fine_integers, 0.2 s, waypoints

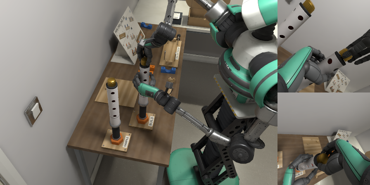R 427 -149 452, 1 1 -100, 47 -88 -1, 28, tips 15 25 124, 21 68 125, 3 68 125, -12 63 122, -28 65 109. L 429 -147 369, -5 -100 2, -100 5 0, 42, tips 15 -14 124, 21 -71 126, 4 -72 125, -13 -72 122, -28 -69 109. Base. Camera 588 718 1114, -11 -70 -70, -99 14 1
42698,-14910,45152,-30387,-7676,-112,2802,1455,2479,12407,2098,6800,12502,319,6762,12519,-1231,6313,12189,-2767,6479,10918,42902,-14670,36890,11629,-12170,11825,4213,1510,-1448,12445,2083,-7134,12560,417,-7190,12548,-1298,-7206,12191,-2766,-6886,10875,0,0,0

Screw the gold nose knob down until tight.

42749,-15008,45284,-31486,-398,-114,1362,1802,4393,11902,2032,5708,12205,443,6138,12334,-1229,6318,12186,-2757,6424,10916,42783,-14702,36910,11665,-12100,11774,2802,1693,-4755,11642,2025,-5413,12073,415,-6270,12276,-1291,-6700,12087,-2759,-6698,10900,-33,-44,1
